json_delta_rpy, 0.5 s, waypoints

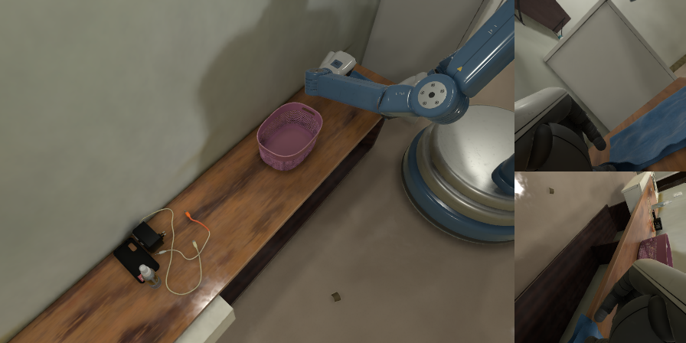R 286 398 29, 54 4 -84, -27 95 -13, 12, tips 21 43 176, 22 90 178, 9 62 105, -14 58 93, -30 55 84. L 506 454 38, 29 -45 -84, -32 79 -53, 13, tips 21 -43 177, 22 -91 178, 9 -62 105, -14 -57 94, -30 -56 84. Camera -334 1273 1038, 49 -24 -84, -45 -89 -1

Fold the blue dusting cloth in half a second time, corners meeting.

{"right": {"position": {"x": -22.6, "y": 13.8, "z": 10.5}, "rotation": {"roll": 10.3, "pitch": 1.9, "yaw": -0.9}, "thumb": {"thumb_x": -0.1, "thumb_y": 0.1, "thumb_z": 0.0}, "index": {"index_x": -0.5, "index_y": 0.2, "index_z": 0.6}, "middle": {"middle_x": 0.1, "middle_y": 0.0, "middle_z": 0.3}, "ring": {"ring_x": -0.1, "ring_y": 0.6, "ring_z": -0.6}, "little": {"little_x": 0.4, "little_y": 0.3, "little_z": -0.7}}, "left": {"position": {"x": -14.1, "y": 29.7, "z": 13.6}, "rotation": {"roll": 7.2, "pitch": 3.3, "yaw": 0.0}, "grip": 0.10, "thumb": {"thumb_x": 0.1, "thumb_y": 0.4, "thumb_z": -0.9}, "index": {"index_x": -0.7, "index_y": 0.0, "index_z": 0.0}, "middle": {"middle_x": -0.2, "middle_y": 0.1, "middle_z": -0.5}, "ring": {"ring_x": -0.1, "ring_y": 0.0, "ring_z": -0.2}, "little": {"little_x": 0.4, "little_y": 0.0, "little_z": 0.0}}}
